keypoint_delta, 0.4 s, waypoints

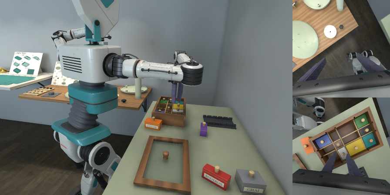R 187 359 1015, -1 100 2, 74 0 67, 42. L -348 204 1420, 0 100 0, 78 0 -62, 128. Camera 480, 1 32 95, 100 -2 0

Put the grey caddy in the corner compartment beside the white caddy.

R537501380488500527514500480 L500500500500500500500500500
